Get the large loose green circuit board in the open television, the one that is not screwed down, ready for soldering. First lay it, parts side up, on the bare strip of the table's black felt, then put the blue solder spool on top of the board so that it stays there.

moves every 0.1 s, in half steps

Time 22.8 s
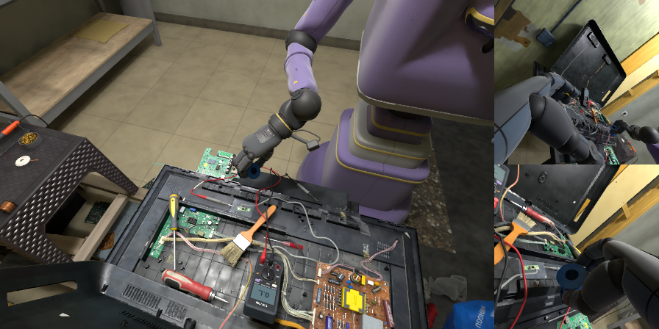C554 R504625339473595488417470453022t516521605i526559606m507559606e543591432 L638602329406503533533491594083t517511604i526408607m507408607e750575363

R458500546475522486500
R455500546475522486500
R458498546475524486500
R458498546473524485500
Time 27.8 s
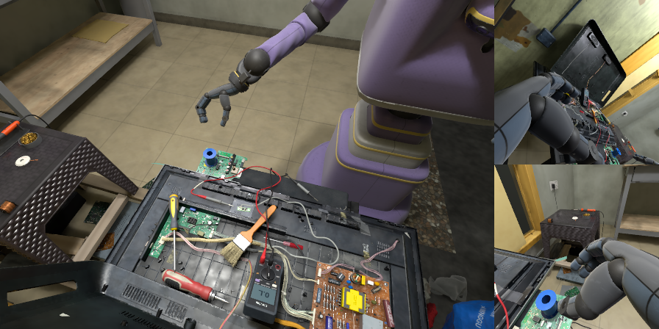C554 R479623383485576437404504528044t517510606i526570607m507570607e557585461 L638602329406503533533491594083t517511604i526408607m507408607e750575363

R504442517
R504466511e490482521
R502486504e491488511
Re496498502
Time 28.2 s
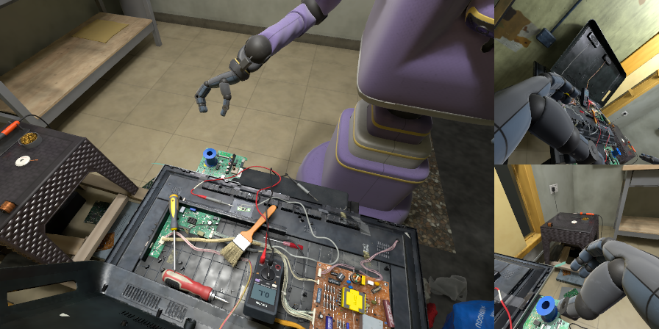C554 R479617385485576437404504528044t517510606i526570607m507570607e556581465 L638602329406503533533491594083t517511604i526408607m507408607e750575363

hold
hold
R500496503 L502496501
hold
hold
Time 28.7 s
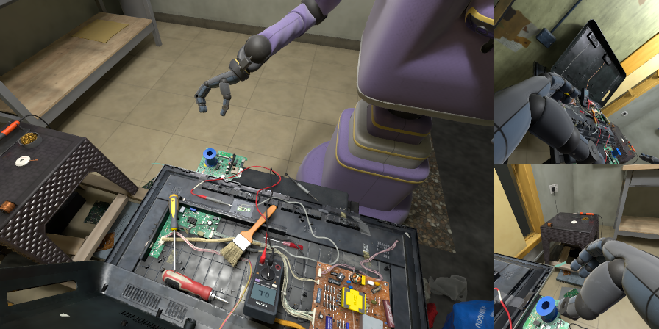C554 R479617385485576436404504528044t517510606i526570607m507570607e556582465 L638602329406503533533491594083t517511604i526408607m507408607e750575363

hold
R502498501
hold
hold
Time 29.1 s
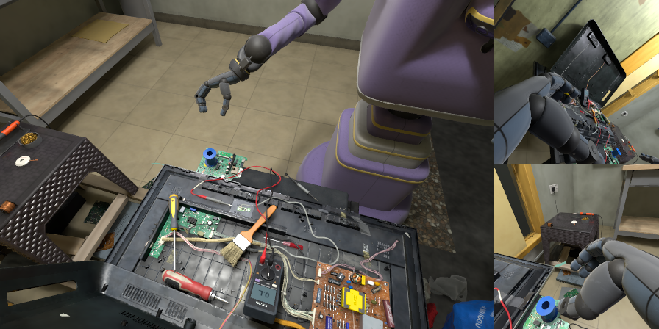C554 R479617385485576437404504528044t517510606i526570607m507570607e556582465 L638602329406503533533491594083t517511604i526408607m507408607e750575363

hold
hold
